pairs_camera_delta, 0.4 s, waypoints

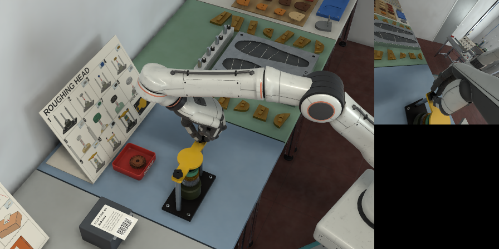R 42 31 1525, -1 68 74, 97 -16 15, 7, tips 15 57 173, 34 87 177, 9 84 176, -14 61 80, -31 59 72. Base. Camera 1350, 0 -68 -73

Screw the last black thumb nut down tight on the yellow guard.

position x=+0 y=+4 z=+5 rotation rx=-0.1 ry=+0.1 rz=-0.7 grip=+24 thumb thumb_x=+1 thumb_y=-20 thumb_z=+3 index index_x=+1 index_y=+10 index_z=+0 middle middle_x=+0 middle_y=+11 middle_z=+1 ring ring_x=+0 ring_y=-2 ring_z=+3 little little_x=+0 little_y=-1 little_z=+2 | base forward=+0 left=+0 turn_left=+0.0
